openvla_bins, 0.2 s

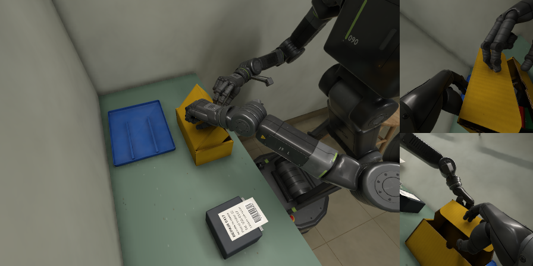R 76 -99 771, -50 86 8, -39 -14 -91, 52, tips 15 14 124, 24 79 125, 6 82 126, -10 40 66, -22 40 59. L -15 -36 710, -42 44 79, 64 77 -9, 19, tips 15 -30 125, 24 -64 125, 6 -64 125, -10 -40 66, -21 -39 59. Base. Camera 676, 0 -63 -77

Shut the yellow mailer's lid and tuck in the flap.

128 133 135 128 128 128 135 128 128 128 128 128 128 128 128 128 128 128 128 128 128 128 130 129 130 128 128 128 53 129 129 128 128 128 128 128 128 128 128 128 128 128 128 128 128 128 128
